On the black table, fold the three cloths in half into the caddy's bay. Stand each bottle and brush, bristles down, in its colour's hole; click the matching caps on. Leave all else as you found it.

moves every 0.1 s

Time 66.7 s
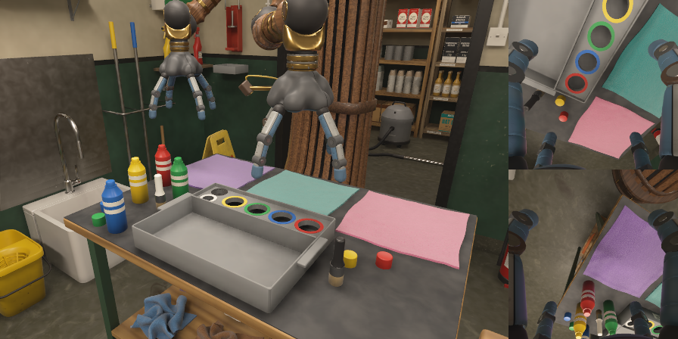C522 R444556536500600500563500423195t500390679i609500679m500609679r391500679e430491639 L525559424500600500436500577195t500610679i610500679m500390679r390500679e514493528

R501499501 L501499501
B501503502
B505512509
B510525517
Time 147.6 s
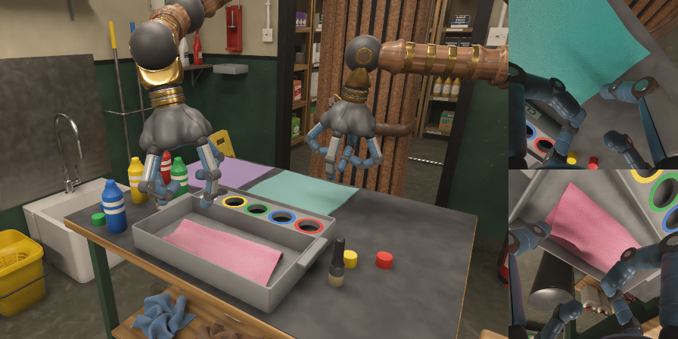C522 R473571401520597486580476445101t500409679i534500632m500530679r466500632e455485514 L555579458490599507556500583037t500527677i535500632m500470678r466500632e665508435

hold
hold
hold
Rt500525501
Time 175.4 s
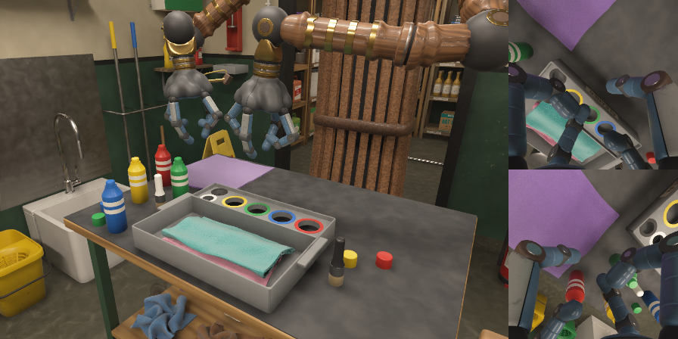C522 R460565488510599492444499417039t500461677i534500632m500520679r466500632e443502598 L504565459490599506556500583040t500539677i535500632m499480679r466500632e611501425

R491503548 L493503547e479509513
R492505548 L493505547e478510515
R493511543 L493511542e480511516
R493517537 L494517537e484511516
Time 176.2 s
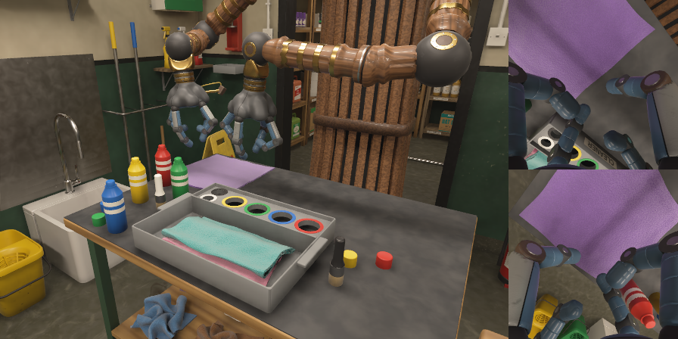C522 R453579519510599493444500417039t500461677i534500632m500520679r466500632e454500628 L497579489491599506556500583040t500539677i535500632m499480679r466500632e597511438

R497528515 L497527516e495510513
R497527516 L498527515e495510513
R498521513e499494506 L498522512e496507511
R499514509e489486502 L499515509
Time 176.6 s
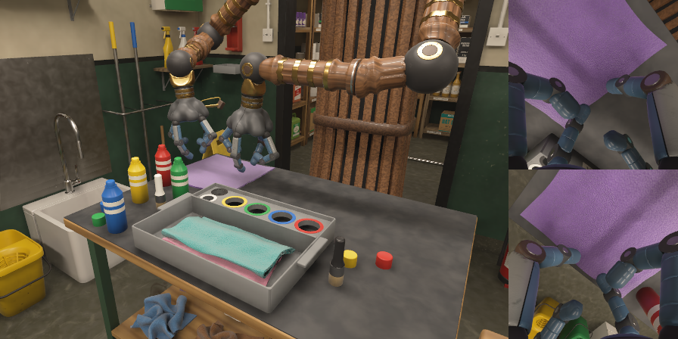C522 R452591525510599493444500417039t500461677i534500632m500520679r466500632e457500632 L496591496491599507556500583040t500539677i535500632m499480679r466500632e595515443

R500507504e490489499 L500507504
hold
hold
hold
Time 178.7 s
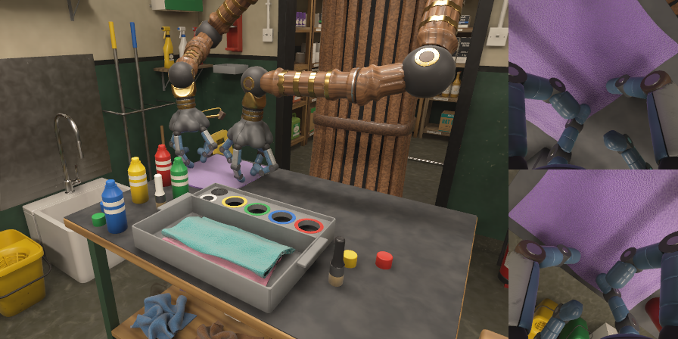C522 R452599526509599492444499417039t500461677i534500632m500519678r466500632e456500631 L496599496489599506556501583039t500539677i535500632m500480679r466500632e596517446

hold
L501501501t500490501m500506500
Lt500495504
Lt500495504
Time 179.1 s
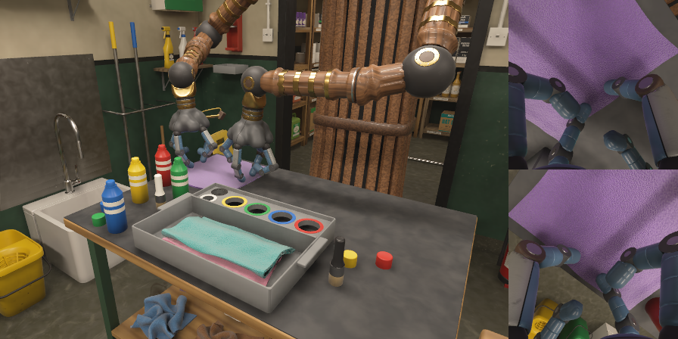C522 R452599526509599492444499417039t500461677i534500632m500519678r466500632e456500631 L496598496490599506556501583032t500535680i535500632m500483680r466500632e596517446

Lt500495504m500507499
Lt500495503m500508498
Lt500492501m500508497
Lt500488498m500507497
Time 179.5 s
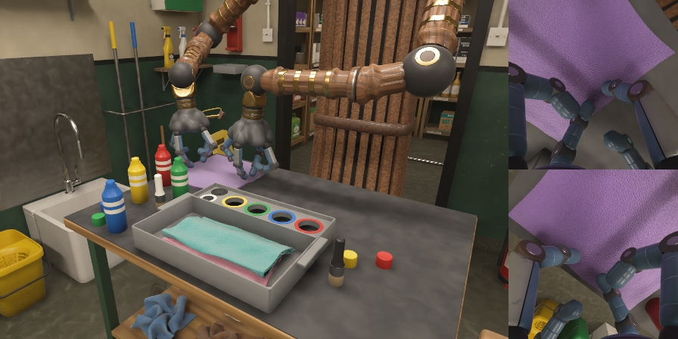C522 R452599526509599492444498417039t500461677i534500632m500520678r466500632e456500631 L496598497491599507556499583019t500530684i535500632m500492677r466500632e596517446

Lt500486497
Lt500484495
L498505496t500483494
Lt500482493
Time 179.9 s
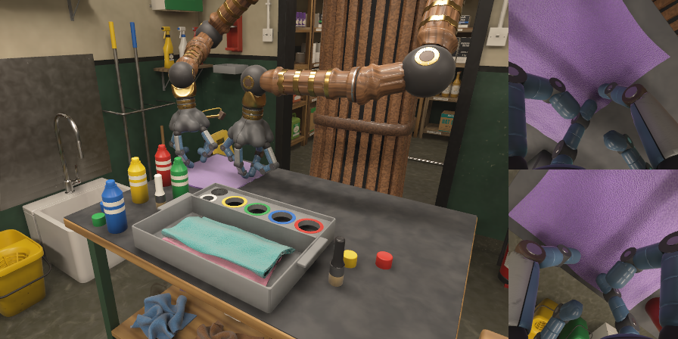C522 R452599526509599492444498417039t500461677i534500632m500520678r466500632e456500631 L496598497491599508556499583007t500521682i535500632m500495676r466500632e596517446

Lt500482493
Rt500505500m500494500 Lt500487494
Rt500505504
Lt500490495
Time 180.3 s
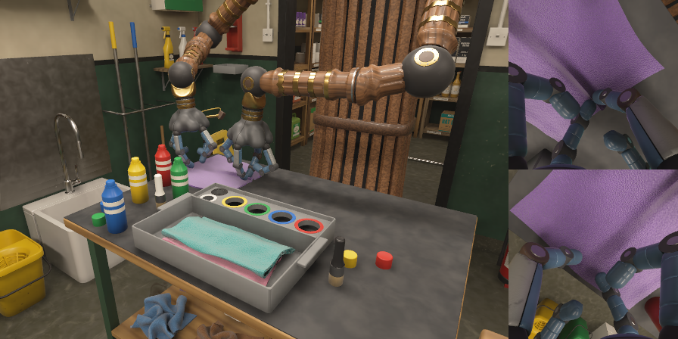C522 R451598526509599492444498417033t500464679i534500632m500517680r466500632e456500631 L496599497490599507556500583000t500512679i535500632m500493677r466500632e596517446

Rt500505504m500494499 L501501499499500501500
Rt500505503m500493498
Rt500505503m500492497
Rt500508501m500492497
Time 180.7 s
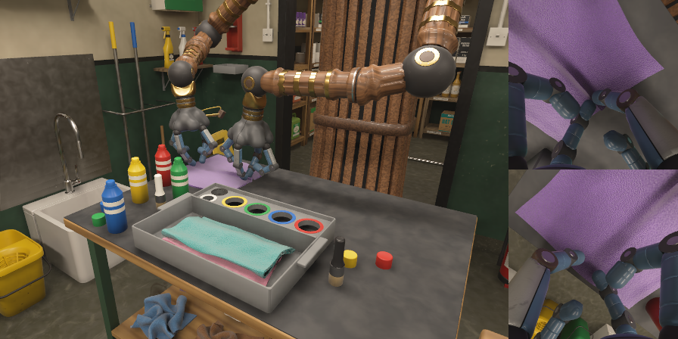C522 R452598526510599493444500417021t500469683i534500632m500510677r466500632e456500631 L496599497489599506556501583000t500511679i535500632m500492677r466500632e596517446

Rt500511499
Rt500514497
Rt500517495
Rt500518493
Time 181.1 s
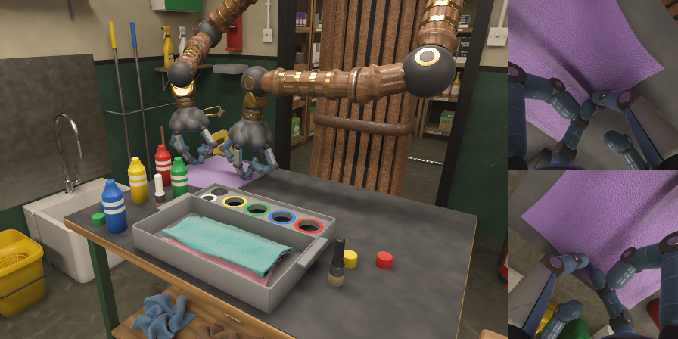C522 R452598527511599494444501417008t500478683i534500632m500505676r466500632e455500630 L496599497489599506556501583000t500511679i535500632m500492677r466500632e596517446

Rt500519492
Rt500519491
hold
Rt500509496
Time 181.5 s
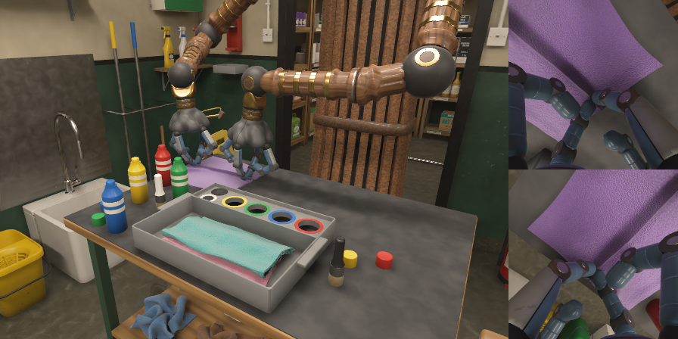C522 R452599526510599493444500417000t500493677i534500632m500508677r466500632e456500630 L496599497489599506556501583000t500511679i535500632m500492677r466500632e596517446

Rt500505497
R500500499
R500499500 L501499498
R500497500 L501497498
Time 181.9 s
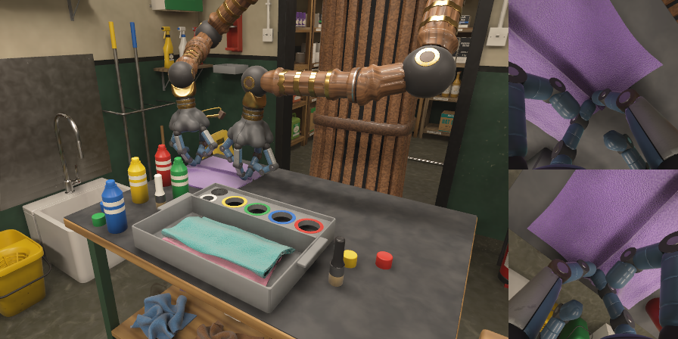C522 R452598526510599492444499417000t500492677i534500632m500508677r466500632e456500631 L496598496489599506556501583000t500510678i535500632m500491678r466500632e596517446

R501495500 L501496499
R501494500 L501495500
R501494500 L501494501
R501494500 L501494501
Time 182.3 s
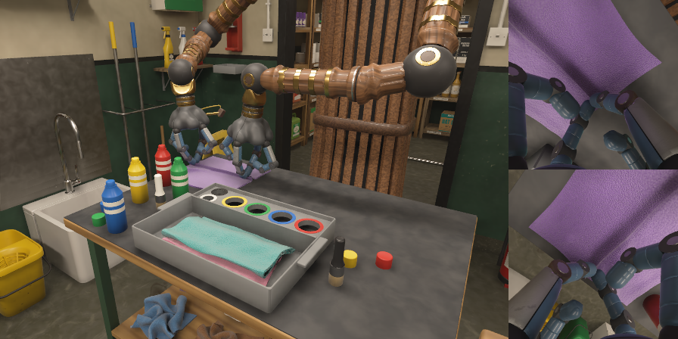C522 R452596526509599492444499417000t500493677i534500632m500509678r466500632e456499631 L496596496489599506556501583000t500506677i535500632m500491678r466500632e596517446

R502494501 L501494501e496496497
R502495501 L502495500
R501497500 L502497500
R501498500
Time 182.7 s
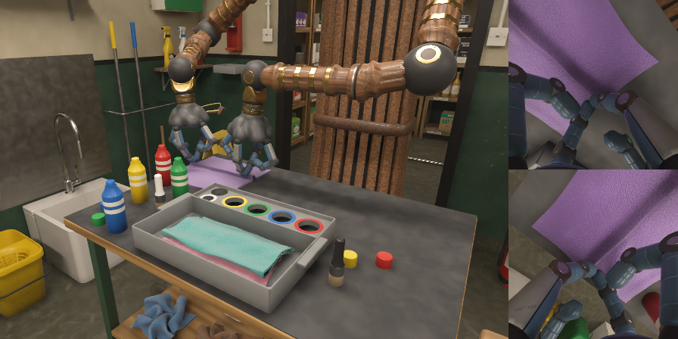C522 R452595526509599492444499417000t500493677i534500632m500509678r466500632e455499632 L496595496489599506556501583000t500506677i535500632m500491678r466500632e596516445

L501499500
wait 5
R502500499
hold
hold
hold
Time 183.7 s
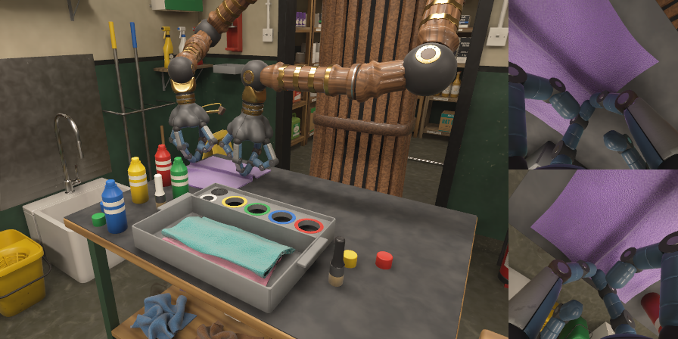C522 R452595526510599492444499417000t500493677i534500632m500509678r466500632e455499632 L496595496489599506556501583000t500506677i535500632m500491678r466500632e596516445

Lt500510503m500494501
hold
Lt500510502m500494501
Lt500511502m500494501
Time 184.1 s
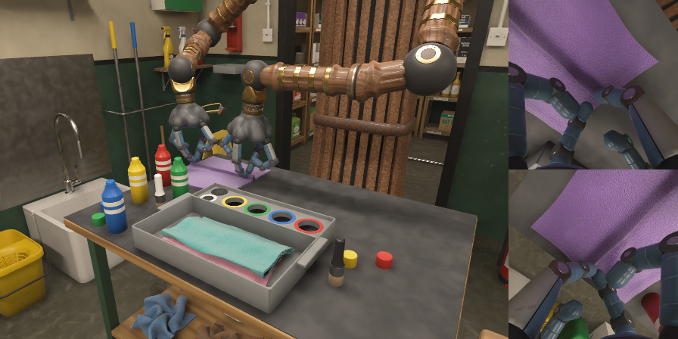C522 R452595526509599492444499417000t500493677i534500632m500509678r466500632e455499632 L496595496489599506556501583012t500517679i535500632m500485679r466500632e596516445

Lt500508501m500494500
Lt500503499m500494500
Lt500498498m500494500
Lt500496497m500494500
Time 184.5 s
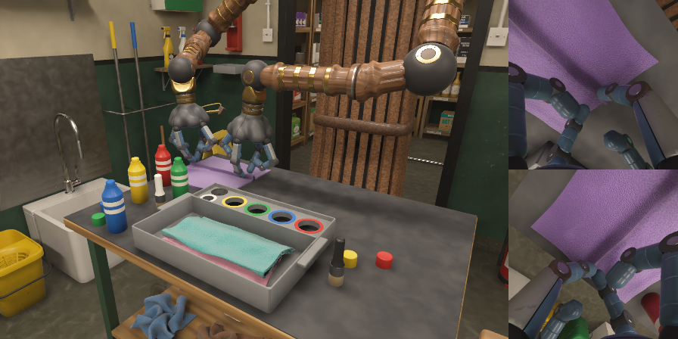C522 R452595526509599492444499417000t500493677i534500632m500509678r466500632e455499632 L496595496489599506556501583023t500521678i535500632m500478679r466500632e596516445

Lm500494500
Lm500494500
Lm500494500
Lm500494500
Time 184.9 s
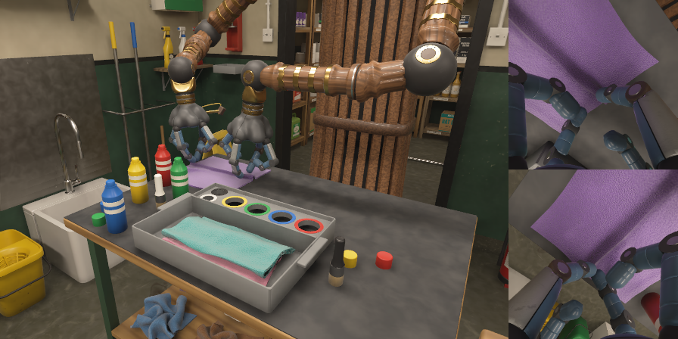C522 R452595526509599492444499417000t500493677i534500632m500509678r466500632e455499632 L496595496489599506556501583028t500519677i535500632m500471679r466500632e596516445

Rt500490503m500506501 Lm500494500
Lm500493500
Rt500490502m500506501 Lm500494500
Rt500489502m500506501
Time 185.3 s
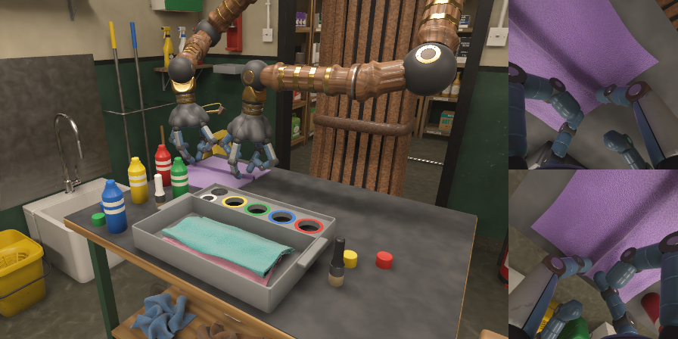C522 R452595526509599492444499417012t500483679i534500632m500515679r466500632e455499632 L496595496489599506556501583035t500519677i535500632m500464678r466500632e596516445

Rt500493501m500506500
Rt500497499m500506500
Rt500502498m500506500
Rt500503497m500506500
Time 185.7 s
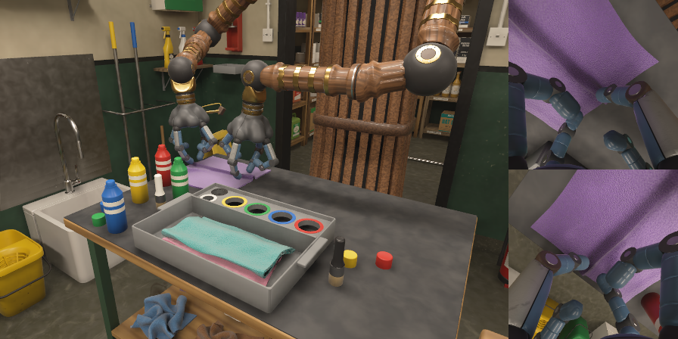C522 R452595526509599492444499417023t500479679i534500632m500521678r466500632e455499632 L496595496489599506556501583037t500519677i535500632m500463679r466500632e596516445

Rt500503497m500506500
Rt500502498m500506500
Rm500506500
Rm500506500
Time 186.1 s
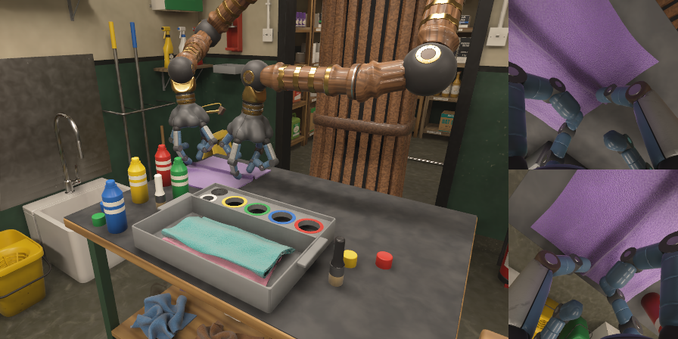C522 R452595526509599492444499417028t500481676i534500632m500528678r466500632e455499632 L496595496489599506556501583037t500519677i535500632m500463679r466500632e596516445

Rm500507500
Rm500508501
R501500500 L501500501
R501501500 L501501501
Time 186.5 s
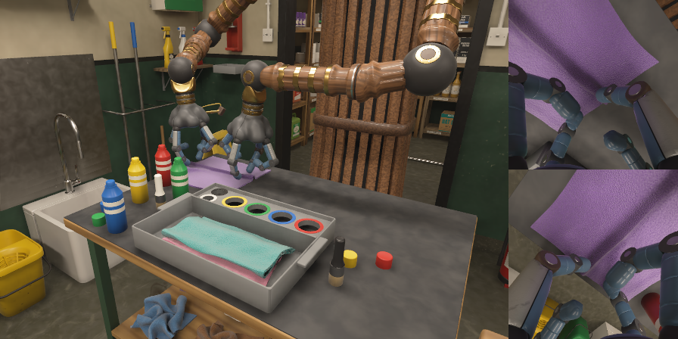C522 R452595526509599492444499417036t500481676i534500632m500536679r466500632e455499632 L496595496489599506556501583037t500519677i535500632m500463679r466500632e596516445

R502503501 L502503501501500500500
R502504501501500499500 L502504501
R501504501 L502504500
R501504501 L501504500500500499500
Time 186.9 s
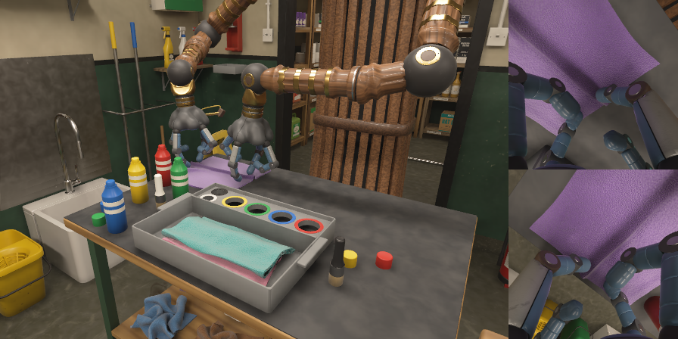C522 R452597526511599493444500417036t500481676i534500632m500537679r466500632e455499631 L496597496490599507556500583036t500519677i535500632m500463679r466500632e596517445

R502504501 L501505501501500499500
R502503501501500500500 L502505501
R501502501 L502503500
R501502500 L502502500
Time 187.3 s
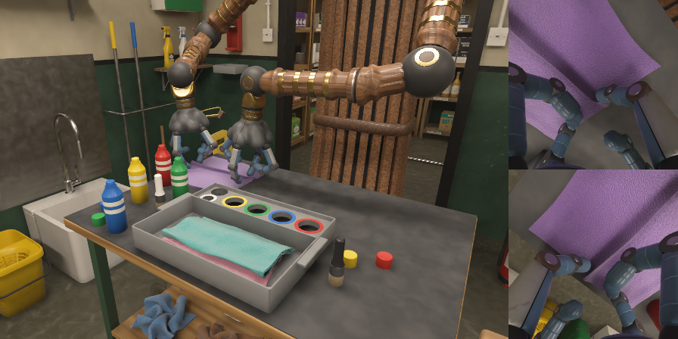C522 R452598526511599494444501417036t500481676i534500632m501537679r466500632e455500630 L496598497490599508556499583037t500519677i535500632m500463678r466500632e596517446

hold
R502501501 L501501500
hold
hold
Lt500495502m500506501
